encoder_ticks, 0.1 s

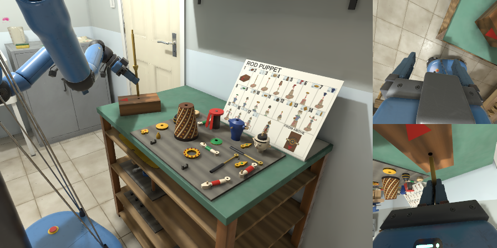R joints -40 29 76 -47 -100 80, 582 -4 152, 45 -56 -70, 78 63 0, 11. L joints 4 -7 126 3 -105 -9, 425 232 107, 25 -3 -97, -9 -100 0, 94. Torso joints 673. Base. Camera -265 -873 520, 74 50 -45, 56 -83 0
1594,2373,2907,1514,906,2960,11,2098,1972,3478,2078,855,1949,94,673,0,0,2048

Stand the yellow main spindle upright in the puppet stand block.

1595,2369,2904,1515,911,2965,0,2098,1972,3478,2078,855,1949,94,673,0,0,2048
